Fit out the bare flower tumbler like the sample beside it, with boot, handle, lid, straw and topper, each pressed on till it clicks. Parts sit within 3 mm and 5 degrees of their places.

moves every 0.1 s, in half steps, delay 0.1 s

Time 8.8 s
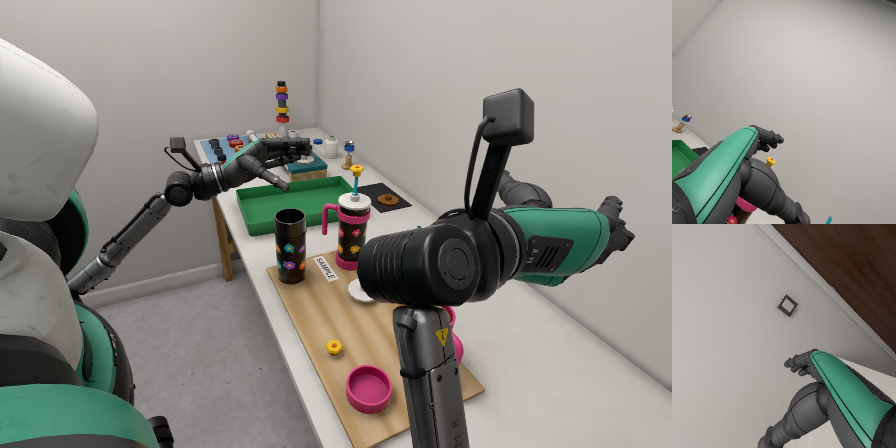C532 R557537335534505594593515465096t515488623i521606624m504606625r487607622l472604602e521599247 L484566416596506474474541412096t515512623i521394624m504394625r487393622l472396602e372627377

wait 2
Li501500500r500511501l500502501
Li502500500m501500500r500542494l502524507
Li502500500m502500500r502563467l506554496
Lr503550448l507561468
Lr502523457l505538455
Ll501510466
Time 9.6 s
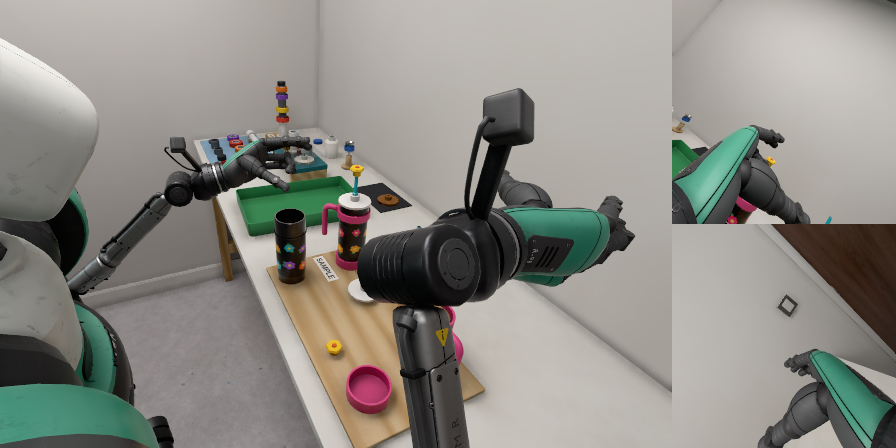C532 R557537335534505594593515465096t515488623i521606624m504606625r487607622l472604602e521599247 L484566416596506474474541412096t515512623i523395624m506394625r489457590l477451597e372627377

Ll500499484
Li500502501r500499495
R500498500497496499500 L488504497503502503500t500495501i500507501m500505500l501500496
R502498499490490498500 L471508494509502509500
R502498499485484496500 L459512493515504517500t500496501m500505500
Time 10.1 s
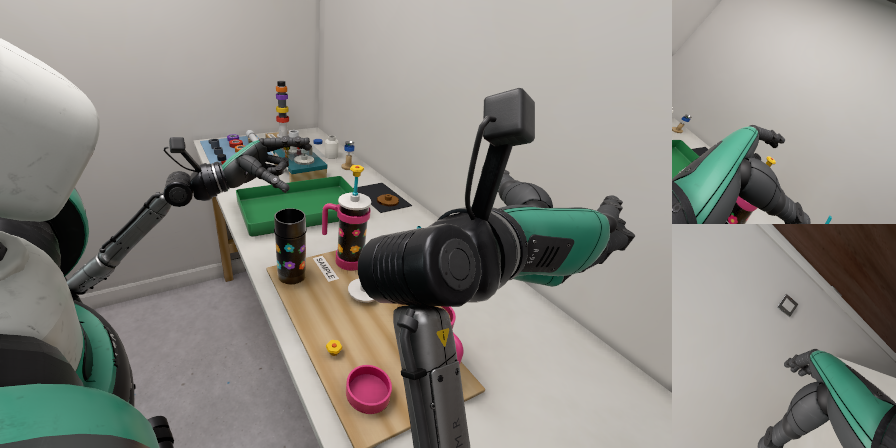C532 R557537335533506594593514466096t515488623i521606624m504606625r487607622l472604602e521599247 L483567415596508474473541413096t515511623i523397625m506395625r490460567l479461560e370626377

R502496499480478494500 L456514490519508522500t500496501m500501500
R504496498477476493500 L461514492521510526500t500488502i500504501m500504500r500500499l500500499
R504496498476474491500 L469512495523510527500t500498500i501500500m500502500r501500500l500500501
R504496500474472492500 L479510497524510528500t500493501i500504501m500504500r500500499l500500499
R504496500474472492500 L487508500524508528500t500505499i500498500m501500500r500500501l500500501
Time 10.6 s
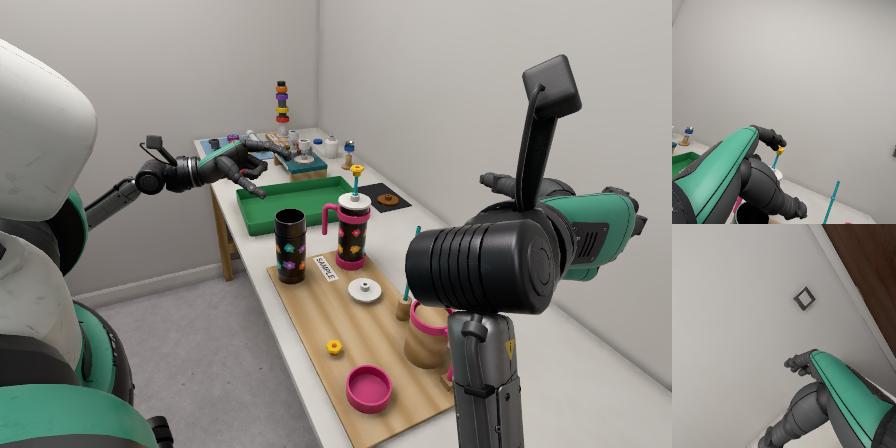C532 R557537335515522596599504484096t515488623i521606624m504606625r487607622l472604602e522594242 L473571413590532471458549423083t515500625i523404626m506401625r490460566l479461559e350611383

R504494500474474492500 L490506502524508528500
R504496500475474494500 L494506505523510527500i500498499m500499500
R504496500475474494500 L498504505523510527500
R505496502474474492500 L503504505524510528500
R503496503474474492500 L505504506524508528500
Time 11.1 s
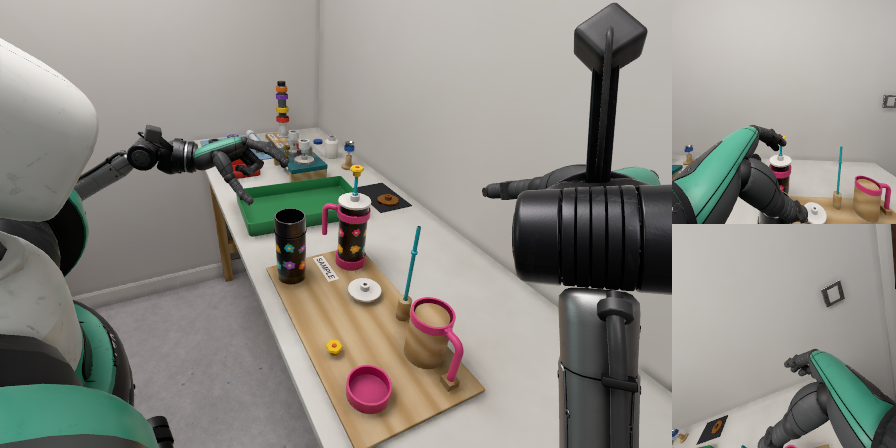C532 R557537335493544589600497509096t515488623i521606624m504606625r487607622l472604602e525586240 L470575414576560474439551439088t515505625i523402625m506402625r490460567l479461560e346599392

R503496503474474492500 L508504507523508527500
R503496503475472494500 L510504508522508527500
R503496503475472494500 L512502508524510528500
R503496503474474492500 L515502508524510528500
R502496504476474491500 L515504508524508528500
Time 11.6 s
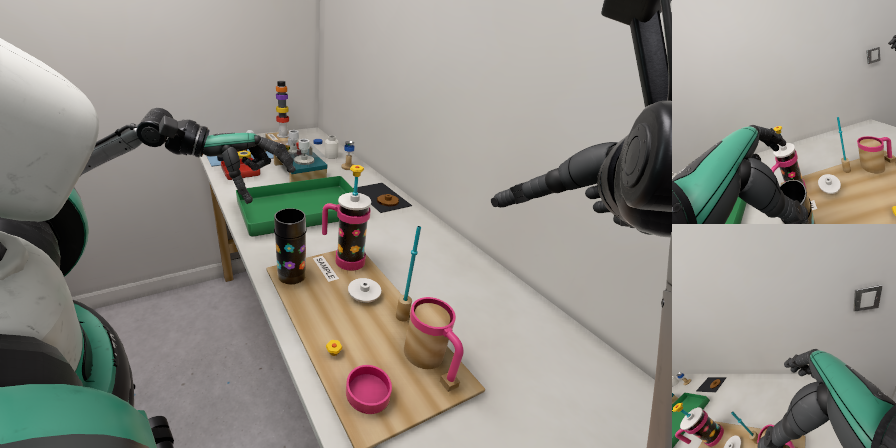C532 R557536335476565572593495536096t515488623i521606624m504606625r487607622l472604602e530578246 L471576416556582485422545456088t515505625i523402625m506402625r490460567l479461560e349584404

R502498504477474493500 L515504508523508527500
R502498504477478493500 L515504508523510527500
R502498504482482495500 L517506508523510527500
R501498502488486497500 L517508508524508528500
R500498500492492497500 L515512508524508528500
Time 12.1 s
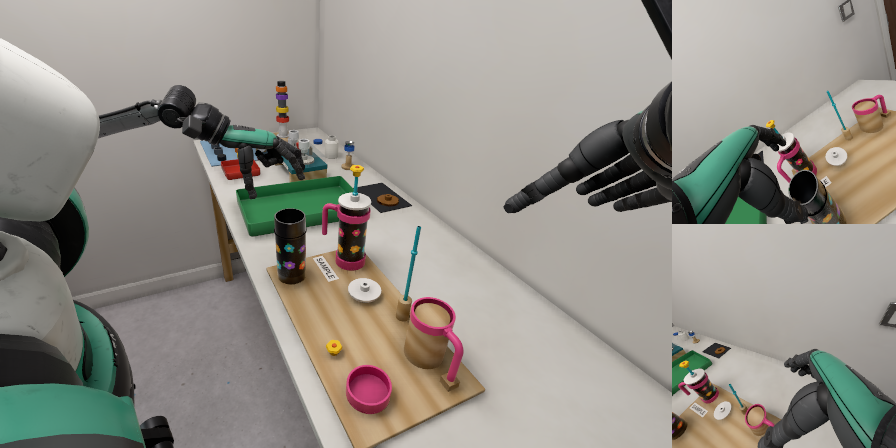C532 R557536335467580550583499556096t515488623i521606624m504606625r487607622l472604602e532569253 L475579419532595501409531472088t515505625i523402625m506402625r490460567l479461560e355564413

L515514508523508527500
L517518508523508527500
L516522506523510527500
R500500500 L514532507523510527500e547452507
L512546508520508524500
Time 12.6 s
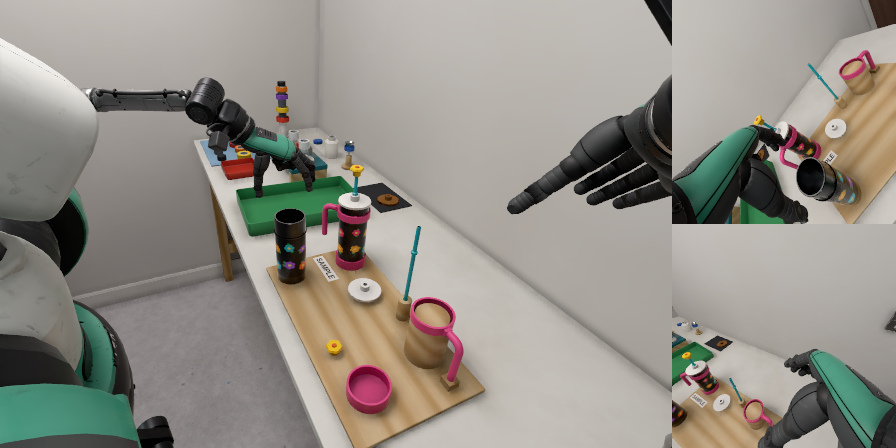C532 R557536335466582546581500559096t515488623i521606624m504606625r487607622l472604602e533568255 L478583422507598521402511484088t515505625i523402625m506402625r490460567l479461560e366544416

L509550505514504516500
L503542503507502506500
L500528500
L499512498500500500500
L499504498
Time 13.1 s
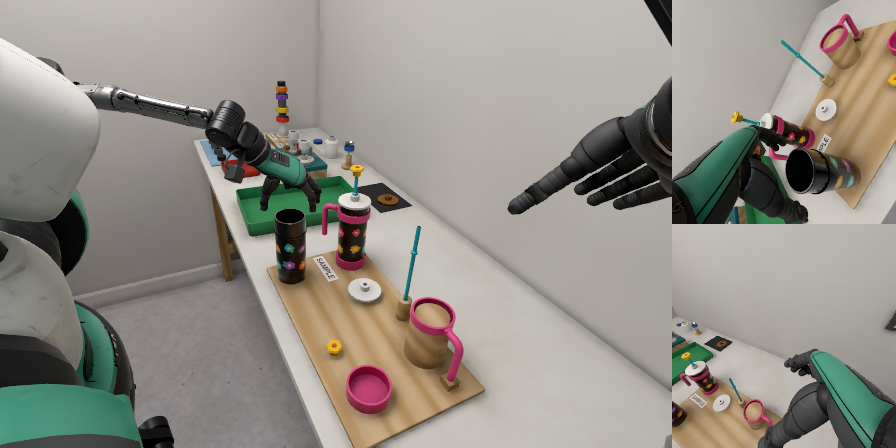C532 R557536335466582546581500559096t515488623i521606624m504606625r487607622l472604602e533568255 L480594423496595531401500489088t515505625i523402625m506402625r490460567l479461560e374539418

hold
hold
L500504500i500501500m500501500
L501522497500502500500t500496500i500506500m500505500
L504540494
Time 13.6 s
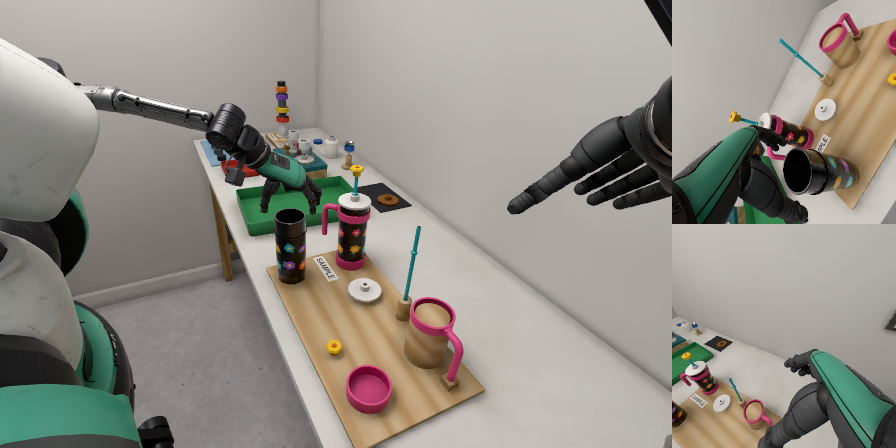C532 R557536335466582546581500559096t515488623i521606624m504606625r487607622l472604602e533568255 L480597423496595531401500489085t515504625i523404625m506403625r490460567l479461560e374539418

L503542497502502499500t500496500i500505500m500505500
L502532499t500496500i500506500m500505500
L500516500500500500500t500496500i500506500m500505500
Lt500496500i500506500m500505500
L498500501t500496500i500506500m500505500
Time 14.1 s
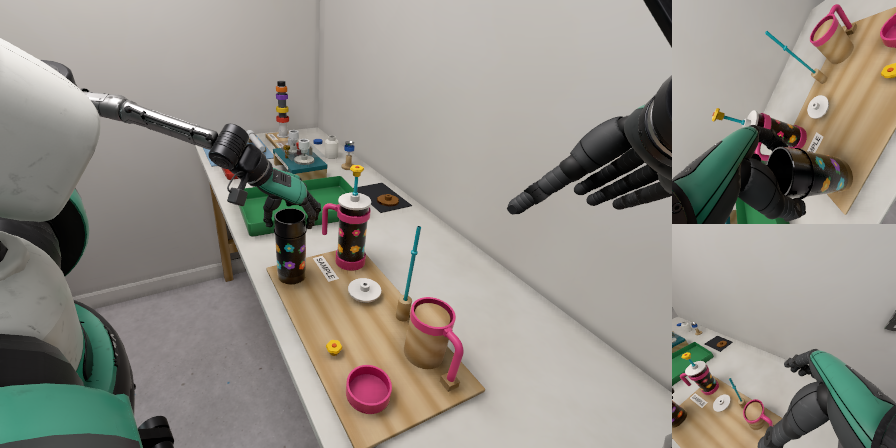C532 R557536335466582546581500559096t515488623i521606624m504606625r487607622l472604602e533568255 L481604423497595532400500490071t515498625i523413625m506411625r490460567l479461560e376540419

Lt500496500i500505500m500505500
L500500500t500496500i500499500m500505500
Lt500501500m500505500
Lt500501500i500501500m501500500
Lt501481499i500511500m500509499r500500498l500500498
Lt502461494i499520498m500518496r500500497l501500497
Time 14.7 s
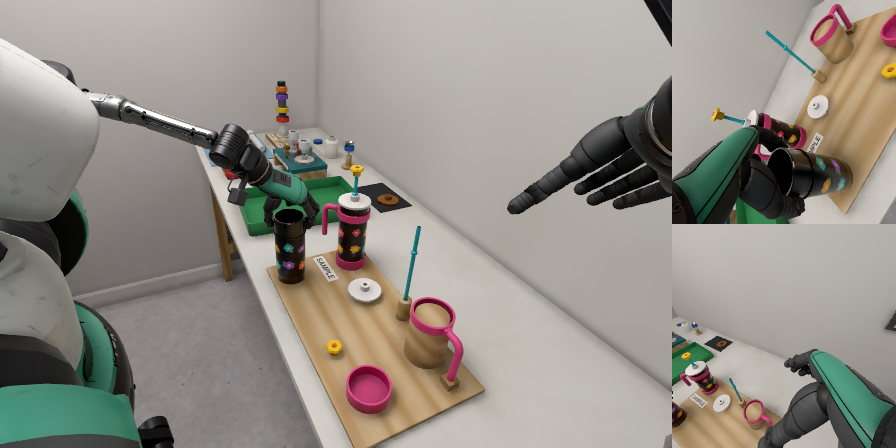C532 R557536335466582546581500559096t515488623i521606624m504606625r487607622l472604602e533568255 L481604423497595532401500490065t515496625i523415625m506417625r490460567l479461560e376540419

Lt504448485i498527495m499525492r500500497
Lt504449486r500500497l501499497
Lt504448484i497529494m499527491r500500497
Lr500500497l500500498
Lm500526492r500500497l500500498e503488497
